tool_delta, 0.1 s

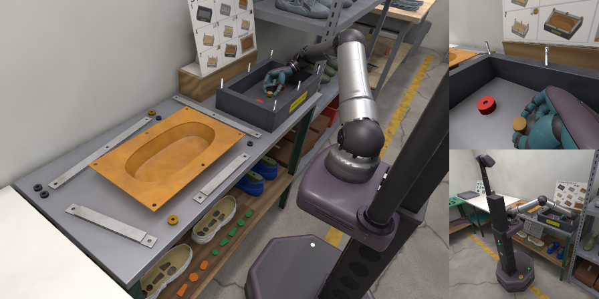R 245 655 1190, -24 73 -63, -94 -2 34, 15, tips 15 27 124, 15 68 125, 6 45 62, -10 43 56, -22 42 51. Base. Camera 1509, 4 64 77, 100 -7 0

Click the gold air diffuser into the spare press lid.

R511500491499498501506t500493500i500507500m500499503r500498502l500499502 B500500500
